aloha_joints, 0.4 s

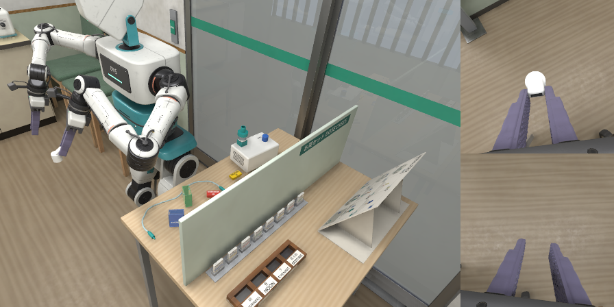R joints 100 67 -108 131 -112 77 82, 417 -281 178, 31 -8 -95, -24 -97 0, 36. L joints 76 37 -63 132 -113 99 62, 421 84 280, 44 -20 -88, -41 -91 0, 23. Torso joints 389. Base. Camera 652 1080 972, -58 -53 -62, -70 71 5
[1.320, 0.652, -1.101, 2.309, -1.980, 1.720, 1.078, 0.18, 1.744, 1.164, -1.885, 2.290, -1.953, 1.352, 1.430, 0.28, 0.389, 0.000, 0.000, 0.000]

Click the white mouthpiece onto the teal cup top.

[1.321, 0.653, -1.101, 2.314, -1.979, 1.723, 1.081, 0.12, 1.744, 1.166, -1.884, 2.293, -1.955, 1.351, 1.431, 0.28, 0.389, -0.015, -0.001, 0.199]
